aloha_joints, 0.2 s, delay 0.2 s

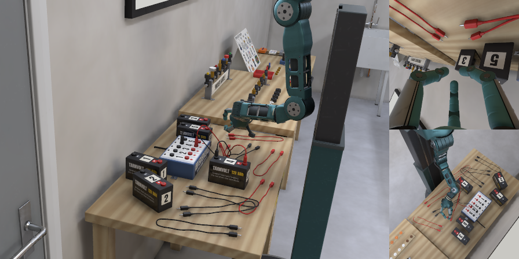R joints 22 -20 98 -62 -68 -16, 312 -245 122, 58 -60 -55, 77 62 13, 26, tips 0 -21 152, 18 11 153, -19 11 153. Torso joints 843. Base. Camera -56 1632 888, 25 -89 -39, -95 -30 6
[0.382, -0.349, 1.717, -1.080, -1.195, -0.280, 0.18, 0.000, -0.021, 0.152, 0.018, 0.011, 0.153, -0.019, 0.011, 0.153, 0.843, 0.000, 0.000, 0.000]

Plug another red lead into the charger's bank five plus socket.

[0.307, -0.335, 1.627, -1.262, -1.187, -0.638, 0.18, 0.000, -0.021, 0.152, 0.018, 0.010, 0.153, -0.019, 0.011, 0.152, 0.843, 0.000, 0.000, 0.000]
